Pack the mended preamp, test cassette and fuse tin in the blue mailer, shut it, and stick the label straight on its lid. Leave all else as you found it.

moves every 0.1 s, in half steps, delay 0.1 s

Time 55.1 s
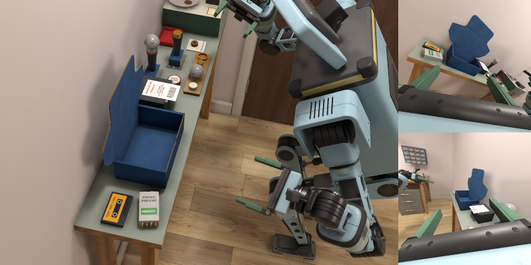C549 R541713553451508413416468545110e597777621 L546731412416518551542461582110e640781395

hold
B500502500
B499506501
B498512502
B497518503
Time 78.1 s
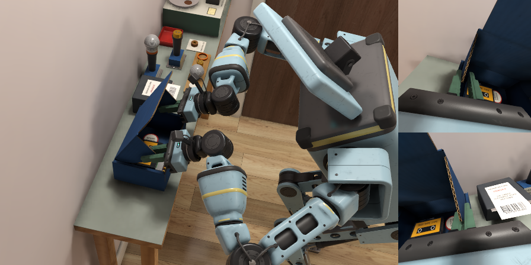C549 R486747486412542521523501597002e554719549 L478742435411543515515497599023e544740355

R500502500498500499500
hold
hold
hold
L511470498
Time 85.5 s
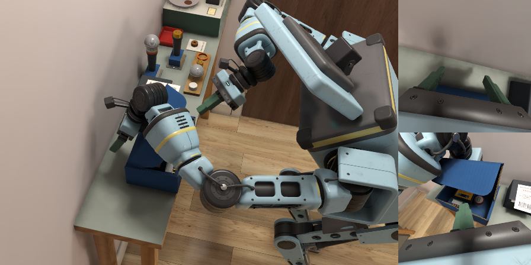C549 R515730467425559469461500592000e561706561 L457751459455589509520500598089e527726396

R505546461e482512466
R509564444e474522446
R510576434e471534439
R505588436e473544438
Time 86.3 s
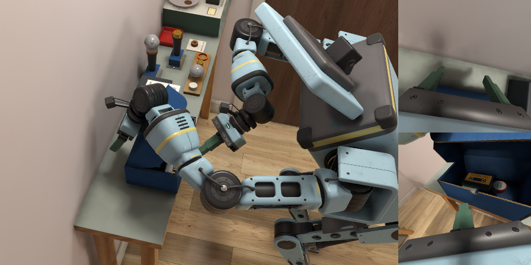C549 R516757450425559469461499592000e553719543 L457751459455589511522499598089e527726396

R456526510e502516507
R456508510e502502511
R456504510e501500509
R453498513e502498507
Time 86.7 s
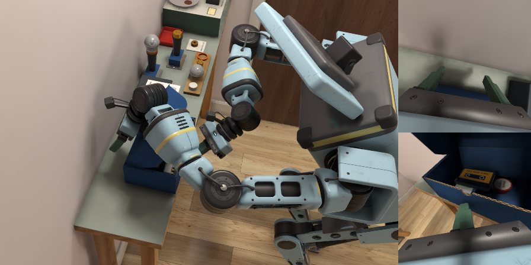C549 R508765450426559468460500592000e553724544 L456752459455589510521499598089e527726396

R454496516e502498507 L504514495500500506500
R486494510e501496504
R523484506e501492504
R553456506e504474508
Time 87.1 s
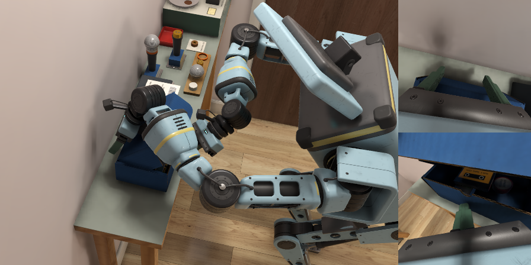C549 R503765452426559468461500592000e553724546 L456754459455589509520500598089e527727396

R554432521e509456529
R543418536e515448537
R530416542e520444541
R516410544
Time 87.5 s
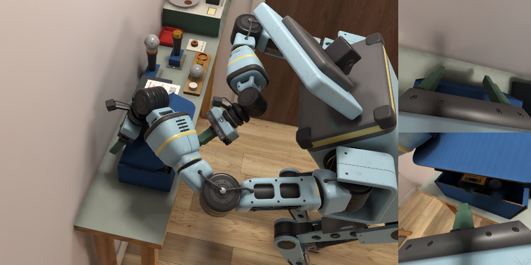C549 R514752456425559468461500592000e555716550 L456753459453588510520500598089e527727395

R506412544
R495428539
R492448529
R492472516
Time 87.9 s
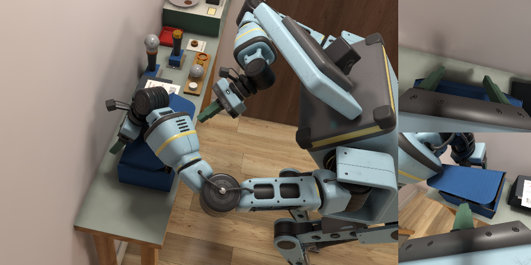C549 R516733465425559469461500592000e560706559 L456753459453588510520500598089e527727395

hold
hold
hold
hold
Re502494501
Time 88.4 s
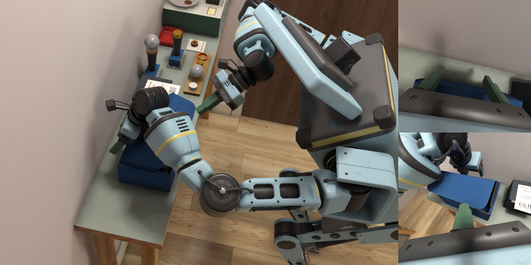C549 R515730467425559469461500592000e561704561 L456753459453588510520500598089e527727395

R503500497
R505500498
R503500499
hold
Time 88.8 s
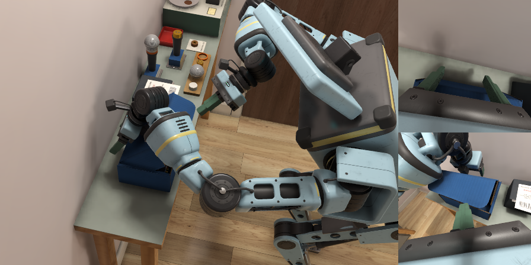C549 R515730467425559469461500592000e562703561 L456753459453588510520500598089e527727395

hold
R498498495
R491486471
R478476448
R455482442
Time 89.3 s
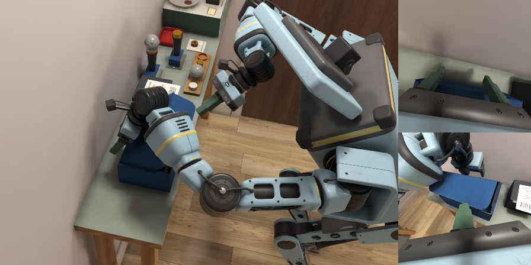C549 R514728465426559469461500592000e561703558 L456753459453588510520500598089e527727395

R439500455e484500450
R453530477
R473552493
R478560503
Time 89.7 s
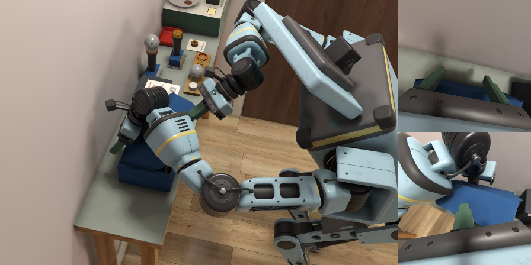C549 R504729455426559469461500592000e557703548 L456753459453588510520500598089e527727395

R473556505
R466548507
R465536509
R477522507
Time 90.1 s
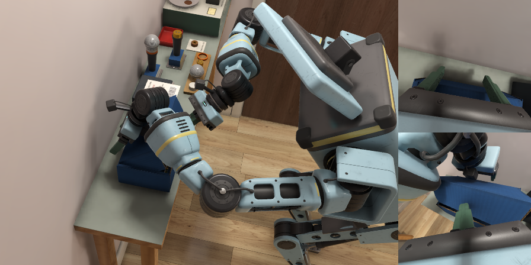C549 R499740456425559468461500592000e555711548 L456754459453587510520500598089e527727394

hold
hold
hold
R495516502e500500500
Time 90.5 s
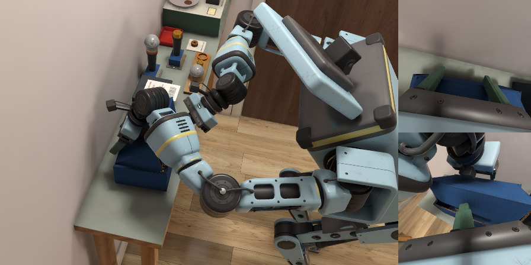C549 R496742456425558468461500592000e555713549 L456754459452587510520500598089e527727394

R492528504 L497502501
R495524502 L494508500501500504500
R499518502 L489516500501500509500
R502514501 L485522499502500511500
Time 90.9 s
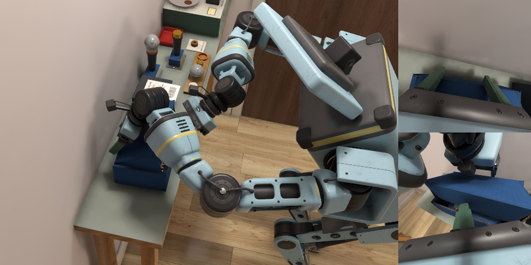C549 R495746456425558468461500592000e555714549 L456754459451587510520500598089e527728394

R499512502 L484524497501502509500
R499508502 L491518497498502506500
hold
hold
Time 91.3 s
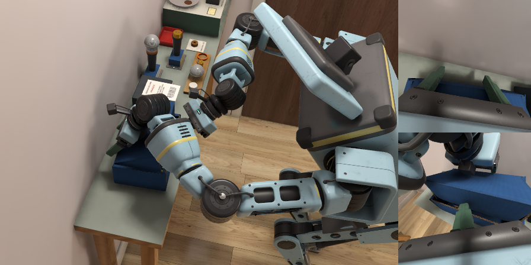C549 R496748456426559468461500592000e555715549 L454756459446583512521499598089e528730392

hold
R504498499 L487520500499500508500
R513496498 L483520500501500515491
R529490495 L499498497
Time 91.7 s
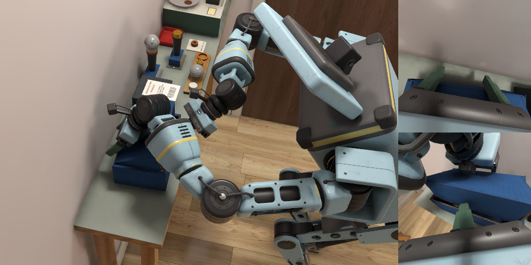C549 R497748456426559468461500592000e555715549 L453756459444582513521499598089e528731392

R543484498504498501510 L523466493500500506480
R545482522521492501500e511460517 L544434490500508506500
R537478551537486502514e520440528 L557424488502520507473
R529478567545484503500 L558444491502534505500
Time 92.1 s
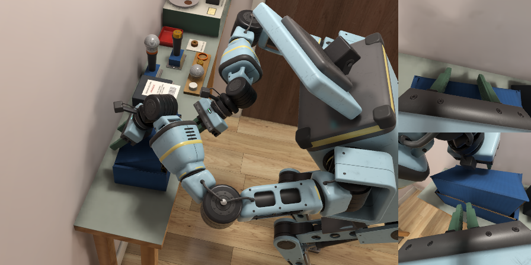C549 R505746458426561470458494591010e556711550 L457750458440579514523500597060e528729387

R524482572548484502509 L553466493502544505476
R517484574548484502500 L553476493504550506500e521500435
R510488574548482502509 L558478493506550506484
R501494575548482502500e529462531 L560482493504550506500
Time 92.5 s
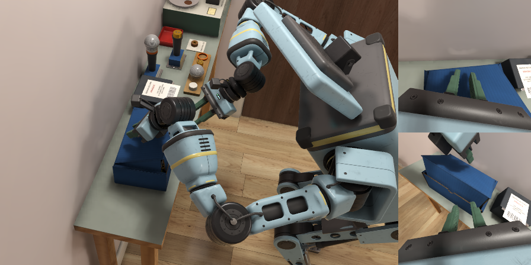C549 R510741473427567484448463577028e561699558 L469741456444575534551499586022e532728373

R493500576548484502509e527466526 L558488493504548506491
R486506578548484502500e521486526 L556506492505544504500
R479512579548482502509e513514534 L554522491503538503500
R472516581548482502500 L538544494501522503500
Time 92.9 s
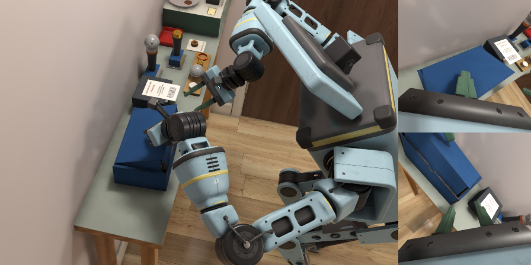C549 R509741490428569499440438551046e567693565 L482738454456571554578500563000e538730361

R470516581545484503505 L520558496500508500500
R474512569541486504500 L511560500
R480510550531490502500 L503544499
R488506528516494501500 L500524500
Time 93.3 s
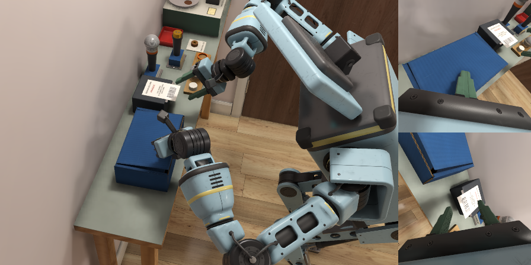C549 R503744507425566512437425520060e570695571 L488748453461570559584500554000e542736356

L498510499
hold
hold
hold
hold
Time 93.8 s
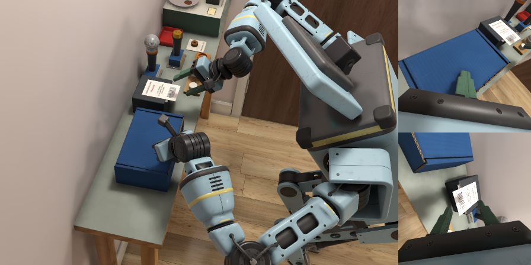C549 R502745510425564515437423513060e571695572 L489751453461570560584500554000e543737355

R499500497
hold
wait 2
R482516509500502500500 L495478496498502499500
R465532515500504500500 L486454491498508499500
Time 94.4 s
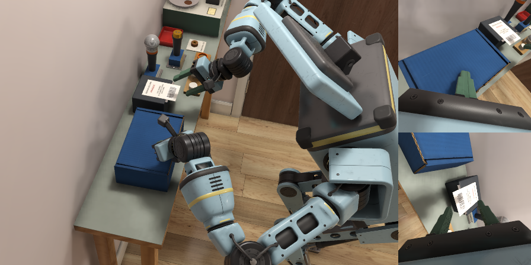C549 R502745510425564515437423513060e571695572 L489751453461570560584500554000e543738355

R463536515 L468454482500524500500
R469530510500500500460 L454474469500540500500
R482518504500500500460e494506494 L446482462499548502500
R493506502500500500460 L446488462499548502500
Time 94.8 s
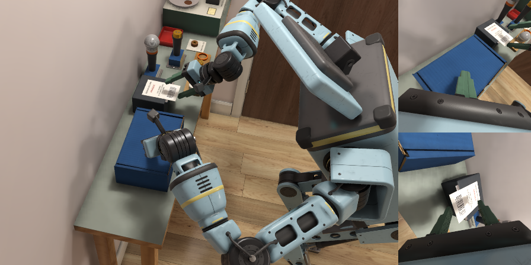C549 R495752513425564516437423514054e569700572 L482743449472571565592500539000e541735357

R500498500500500500460 L447490463499546502500
L451490466499544504500
R500500500 L458490468501538504500
L465494473499530502500
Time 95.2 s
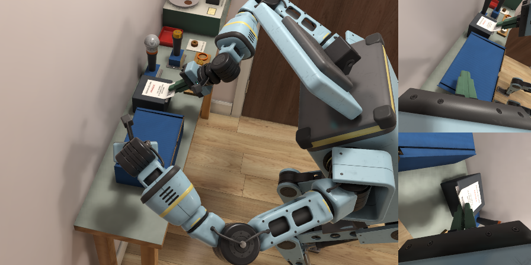C549 R494752513425564516437423514000e569700571 L471740441495571571600502505000e535732367

L478498484499518502500
hold
hold
hold
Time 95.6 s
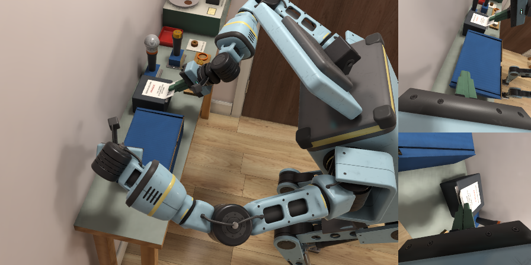C549 R494752513425564516437423514000e568700571 L466739438505570571599503490000e532727375

R495480502
R486460504
R479442505
R482442502
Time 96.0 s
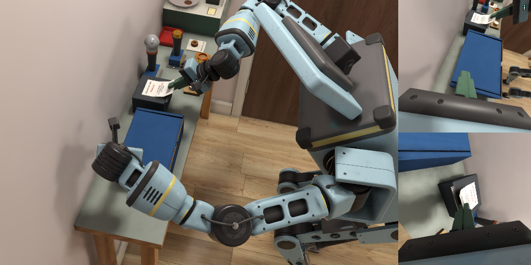C549 R493748513425565516437424514000e569698571 L466739437505570571599503490000e532728375

R489426500
R499418491e503480491
R499436455e485486465
R492466419
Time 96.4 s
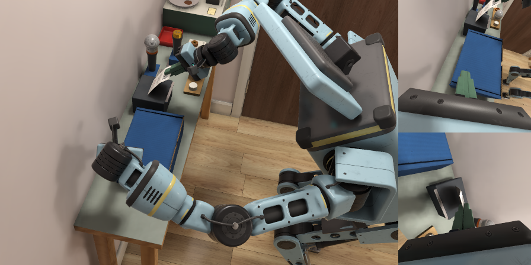C549 R490733513425564516437424514000e571693570 L466739437505570571599503490000e532728375

R486486395 L499500497
R484496388
R485502391
R485502391
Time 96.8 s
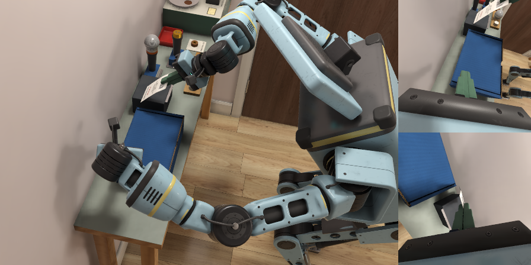C549 R487728489426565516437424514000e561691547 L466739437505570571599503490000e532727375

R483502390
R483502392e488504394
R487502411
R490500431
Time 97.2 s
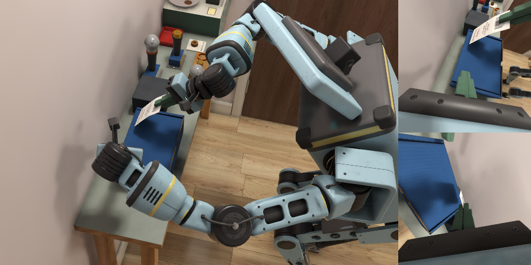C549 R484729468426565516437424514000e558692529 L466739437505570571599503490000e532728375

R494500462
hold
hold
hold
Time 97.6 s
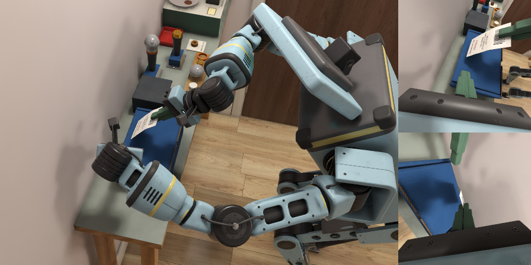C549 R483729459425565516437424514000e558694519 L466739437505570571599503490000e532728375

hold
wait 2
R501498503
hold
hold
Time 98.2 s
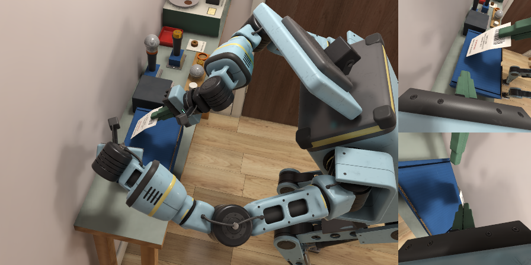C549 R483729459425564516437424514000e558693520 L466739437505570571599503490000e532728375

hold
R506524496500498500500
R512546489500496500500 L501502504
R520554490500496500500 L505506527
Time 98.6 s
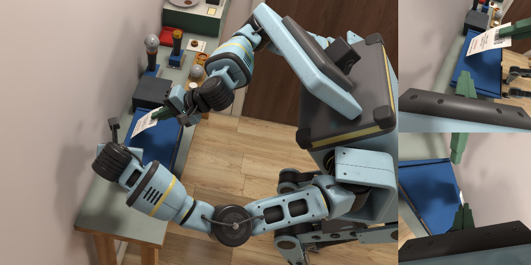C549 R483730459425564516437424514000e557694520 L466739437505570571599503490000e532728375

R526550492 L511512555500498500500
R525548496 L514516581
R518546496 L516520593500498500500
R509540499 L515528579500496500500
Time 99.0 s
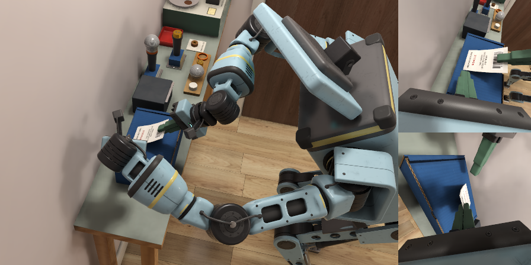C549 R489743457425564514437423512000e555699521 L468742451504570571600503491000e530731380

R503532499 L509536554
R501518498 L506536532
R501506498500500500522 L502534518
L499518508
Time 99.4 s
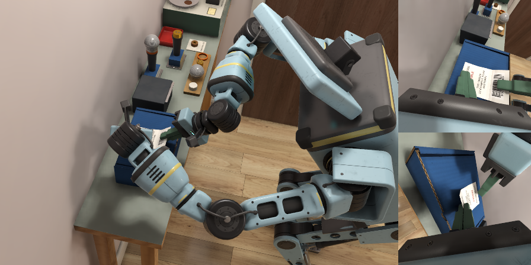C549 R489748457425564514437423513000e555701521 L470749461503571571600503493000e530734382

L501510503
hold
hold
hold
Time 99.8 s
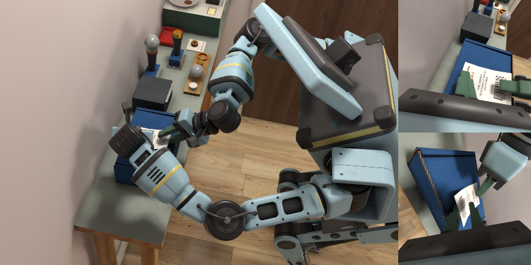C549 R490748457425564515437423512022e555701521 L470750462502570571600504493000e530735382

R520482498 L501508503
R544468494500500500485 L501506503
R572490495 L501504503
R585528500500500500483
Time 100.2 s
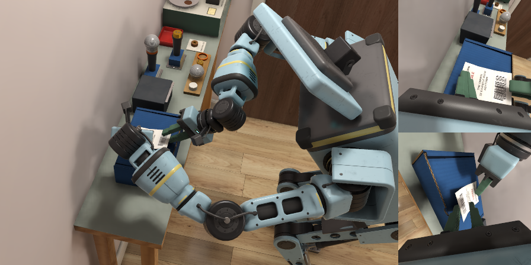C549 R494745456425564515437423512017e556698522 L470750462502570571600504493000e530735382

R560566504
R524586504e489534494
R492572506e491530495
R473542505 L504504499
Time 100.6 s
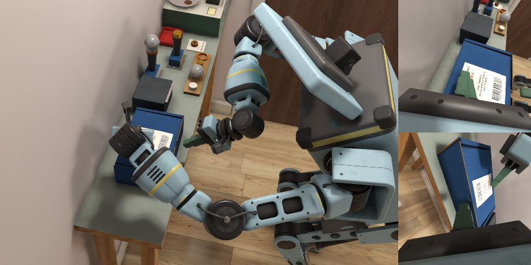C549 R507756457424564515437423512000e555701523 L470750462502570571600504493000e530735382

R477516505 L525506496
L550506490
R500500500 L569506486
L575506486
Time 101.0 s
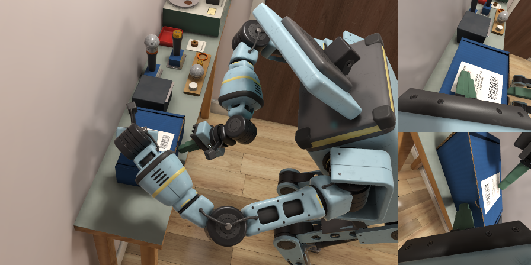C549 R503762457425564515437423512000e554704522 L475750461502570571600504493000e532737377

L568506488e525508447
L558506491
L538506494
hold
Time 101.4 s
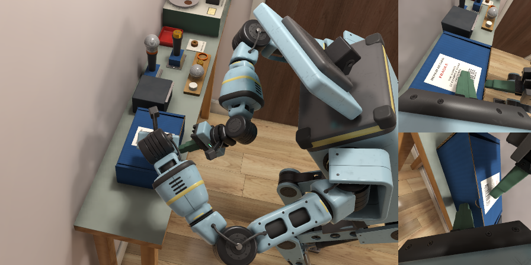C549 R503762457425564515437423512000e554704522 L489750459502570571600504494000e537740366

hold
hold
R520478509500500500515 L498474487499500497515
R541452523500500500536 L494444468499500497536
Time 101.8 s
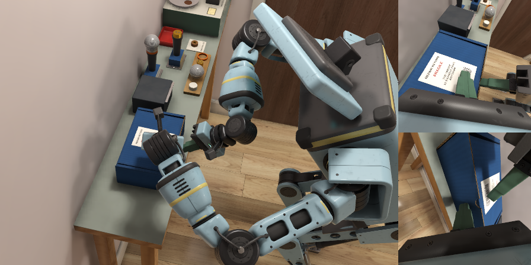C549 R503762457425564515437423512000e554704522 L491750458502570571600504493000e537740365

R539430547 L486428438
R524420570500500500537 L480434412500500500535
R516416582 L475438402
R517420580501500498521 L478442405500502500520
